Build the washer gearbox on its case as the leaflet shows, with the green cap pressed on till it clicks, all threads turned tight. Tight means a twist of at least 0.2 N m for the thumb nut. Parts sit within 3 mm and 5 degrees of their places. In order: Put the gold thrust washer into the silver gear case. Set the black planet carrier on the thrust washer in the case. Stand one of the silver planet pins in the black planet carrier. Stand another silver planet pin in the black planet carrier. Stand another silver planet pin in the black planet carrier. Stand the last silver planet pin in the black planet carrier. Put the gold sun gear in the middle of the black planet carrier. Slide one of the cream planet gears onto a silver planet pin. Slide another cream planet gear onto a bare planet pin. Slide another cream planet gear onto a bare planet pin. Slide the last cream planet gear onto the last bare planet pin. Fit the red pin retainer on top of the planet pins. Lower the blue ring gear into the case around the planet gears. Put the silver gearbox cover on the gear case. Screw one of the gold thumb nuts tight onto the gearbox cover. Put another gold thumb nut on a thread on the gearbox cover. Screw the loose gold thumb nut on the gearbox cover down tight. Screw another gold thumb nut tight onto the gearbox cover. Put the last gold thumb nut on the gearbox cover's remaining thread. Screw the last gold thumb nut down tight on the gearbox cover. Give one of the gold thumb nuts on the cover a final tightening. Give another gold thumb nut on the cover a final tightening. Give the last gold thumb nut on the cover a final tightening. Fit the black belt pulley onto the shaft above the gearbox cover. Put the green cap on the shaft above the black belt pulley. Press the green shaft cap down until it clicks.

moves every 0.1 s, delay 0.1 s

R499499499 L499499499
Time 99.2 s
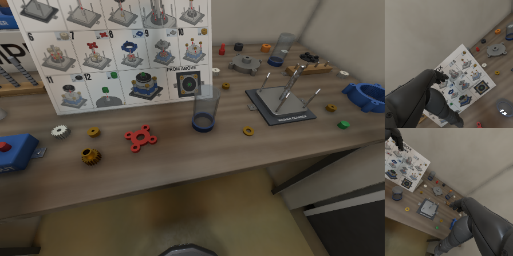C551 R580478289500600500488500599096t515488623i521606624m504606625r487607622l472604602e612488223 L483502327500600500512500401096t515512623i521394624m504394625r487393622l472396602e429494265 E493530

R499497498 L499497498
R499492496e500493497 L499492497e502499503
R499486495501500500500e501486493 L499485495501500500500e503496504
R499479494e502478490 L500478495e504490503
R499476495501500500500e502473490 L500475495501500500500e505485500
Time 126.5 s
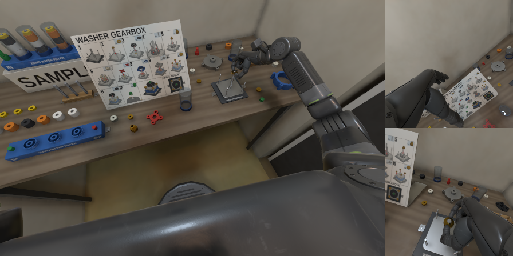C560 R547618392459591490476499597011t519527607i518563608m506544565r490542558l478541552e604592303 L464511372500600500522500402096t515512623i521394624m504394625r487393622l472396602e435513300 E488559

R499531499
R499531499
R499529499
R499525499
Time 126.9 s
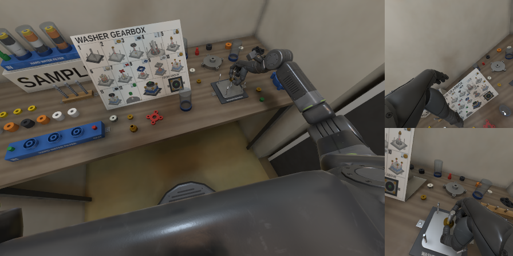C560 R547628391459591490476500597011t519527607i518563608m506544565r490542558l478541552e602596301 L464511372500600500522500402096t515512623i521394624m504394625r487393622l472396602e435513300 E488559

R499520499
R499515499
R499510499
R499507499
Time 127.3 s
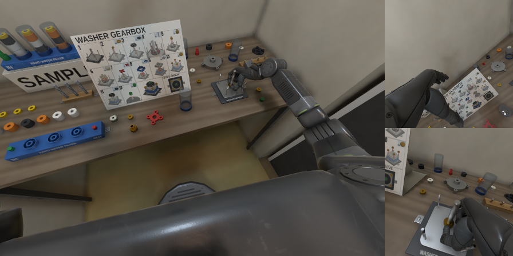C560 R547636391459591490476500597011t519527607i518563608m506544565r490542558l478541552e601598300 L464511372500600500522500402096t515512623i521394624m504394625r487393622l472396602e435513300 E488559

hold
R499503499499500500500t498502498
hold
R499501499
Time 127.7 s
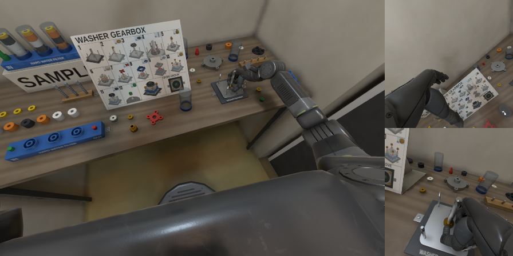C560 R547638392459591490476500597011t519527607i518563607m506544565r490542558l478541552e600599300 L464511372500600500522500402096t515512623i521394624m504394625r487393622l472396602e435513300 E488559

hold
Rt499501499i500498499
Rt501500500i500499500
R499500499t500499500i500501500
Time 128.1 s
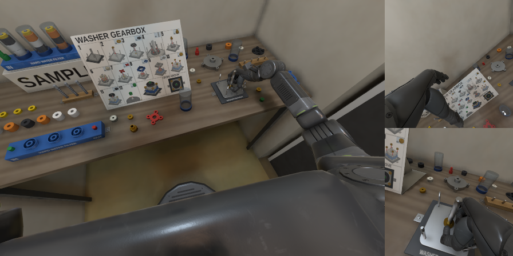C560 R547638392459591490476500597012t518527607i518563607m506544565r490542558l478541552e600599300 L464511372500600500522500402096t515512623i521394624m504394625r487393622l472396602e435513300 E488559

Rt500498500i500502500
R499494499t499498500i500503500
R500486499t499497500i499503500
R500476499t499495500i499507500m500499504r500499502l500499502
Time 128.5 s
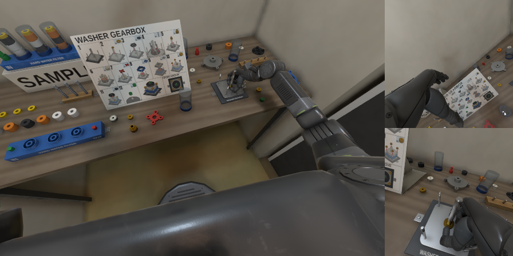C560 R547638391459591489476501597015t518524607i518565607m506544565r490542558l478541552e600599300 L464511372500600500522500402096t515512623i521394624m504394625r487393622l472396602e435513299 E488559

R500468499t499498499m500500506r500497504e508487504
R499464499m500500506r500497504l501498503
R499462499m500500505r500498503l501498503
R499462499r500500502l501499503
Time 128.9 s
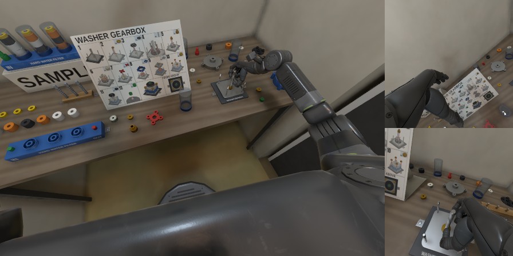C560 R547626391459591489476500597021t517522606i517572607m506544571r490539562l479539555e603595301 L464511372500600500522500402096t515512623i521394624m504394625r487393622l472396602e434513299 E488559

R499461499m500500502r500500502l500500502
R500465499l500500502
R499471499r500501502l500500502
R499480498
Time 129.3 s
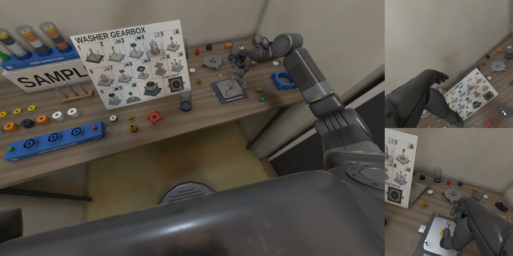C560 R547613391459591490476500597021t517522606i517572607m506544574r490539564l479539558e604590304 L464511372500600500522500402096t515512623i521394624m504394625r487393622l472396602e434513299 E488559

hold
Rr500501501
R499498499
hold
R499497499
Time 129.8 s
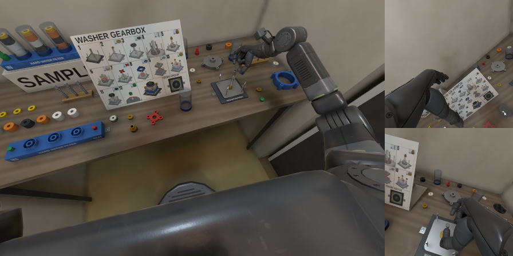C560 R547609391459591489476500597021t517522606i517572607m506544574r490540566l479539559e605588305 L464511372500600500522500402096t515512623i521394624m504394625r487393622l472396602e434513299 E488559

R499493499
R500485499
R500477499
R500472499
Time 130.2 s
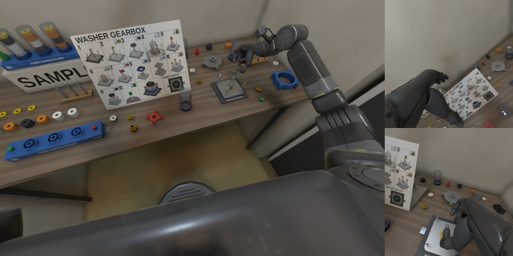C560 R547608391459591489476500597021t517522606i517572607m506544574r490540566l479539559e604588305 L464511372500600500522500402096t515512623i521394624m504394625r487393622l472396602e434513299 E488559

R499473498
R499478499
R499487499
R499494499
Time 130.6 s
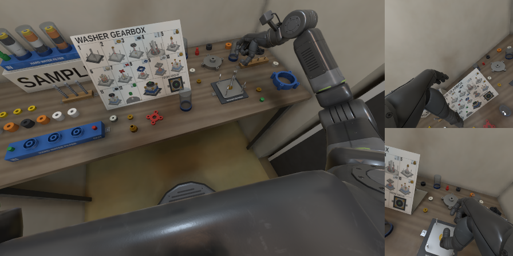C560 R547598391459591489476500597021t517522606i517572607m506544574r490540566l479539559e604584307 L464511372500600500522500402096t515512623i521394624m504394625r487393622l472396602e434513299 E488559

hold
hold
B503499500
B510497500
B521494500
